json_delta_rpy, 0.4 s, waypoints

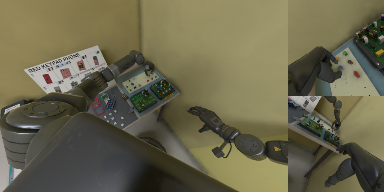R 330 -148 905, 19 23 -95, 63 72 30, 96, tips 15 -12 123, 21 106 124, 4 106 125, -13 107 122, -28 104 102. L 609 250 840, 0 0 -100, -87 50 0, 13, tips 15 -27 124, 15 -67 125, 6 -44 74, -10 -40 66, -22 -39 59. Base. Head 26 57. Camera 60 30 1424, 48 24 -85, 44 -90 -1

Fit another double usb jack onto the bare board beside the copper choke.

{"right": {"position": {"x": 0.4, "y": -0.2, "z": -0.2}}, "left": {"position": {"x": 0.1, "y": -0.5, "z": -9.5}, "rotation": {"roll": 0.1, "pitch": 0.0, "yaw": 0.5}, "grip": 0.09, "thumb": {"thumb_x": 0.0, "thumb_y": -4.0, "thumb_z": 0.0}, "index": {"index_x": 0.0, "index_y": 4.0, "index_z": 0.0}, "middle": {"middle_x": -0.1, "middle_y": -0.1, "middle_z": 0.2}, "ring": {"ring_x": -0.1, "ring_y": 0.1, "ring_z": -0.1}, "little": {"little_x": 0.3, "little_y": 0.0, "little_z": 0.1}}, "base": {"forward": -0.1, "left": 0.0, "turn_left": 0.0}}
